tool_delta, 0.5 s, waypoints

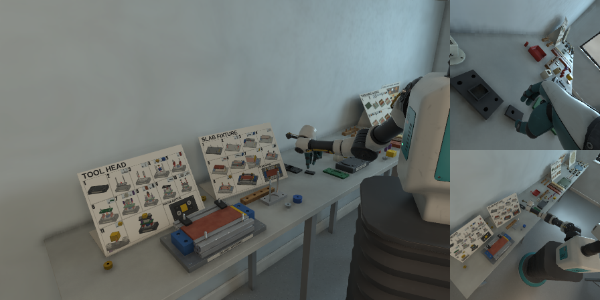R 420 610 1388, 1 100 0, 57 -1 82, 40, tips 14 19 124, 24 74 125, 6 74 125, -10 40 66, -21 39 60. Base. Camera 664, -1 35 94, 100 4 0

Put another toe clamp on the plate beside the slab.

R498501539499501503501t500500500m501501500r500500500l500500500 B500500500
